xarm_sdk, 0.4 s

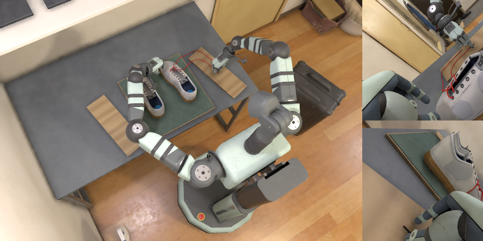R 528 -229 788, -1 -1 -100, 2 100 -1, 8, tips 11 25 107, 13 55 108, 5 37 57, -9 35 49. L 621 72 919, 7 -28 -96, -34 90 -29, 9, tips 13 -24 105, 13 -55 106, 5 -37 62, -8 -34 55. Base. Camera -35 455 2260, 26 -23 -94, -52 -85 6
right.set_servo_cartesian([528.0, -229.0, 788.3, -179.6, -0.3, 178.8])
right.set_gripper_position(88)
right.move_thumb(11.4, 25.2, 107.2)
right.move_index(13.2, 55.5, 107.9)
right.move_middle(5.2, 36.8, 56.6)
right.move_ring(-8.6, 34.8, 49.2)
left.set_servo_cartesian([621.1, 72.4, 918.5, -163.2, -1.7, -159.9])
left.set_gripper_position(93)
left.move_thumb(12.6, -24.2, 104.6)
left.move_index(13.1, -54.8, 105.8)
left.move_middle(5.1, -36.6, 62.4)
left.move_ring(-8.3, -33.6, 55.1)
base.move(0.0, 0.0, 0.0)

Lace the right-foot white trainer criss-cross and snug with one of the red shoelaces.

right.set_gripper_position(619)
right.move_thumb(12.6, -10.4, 103.0)
right.move_index(12.5, 88.9, 103.5)
right.move_middle(5.2, 36.8, 62.6)
right.move_ring(-8.6, 34.4, 55.4)
left.set_servo_cartesian([621.1, 72.4, 918.6, -163.2, -1.7, -159.9])
left.set_gripper_position(92)
left.move_thumb(12.6, -24.4, 104.5)
left.move_index(13.0, -54.6, 105.8)
left.move_middle(5.0, -36.7, 62.5)
left.move_ring(-8.2, -33.6, 55.2)
base.move(-0.1, 0.0, 0.0)
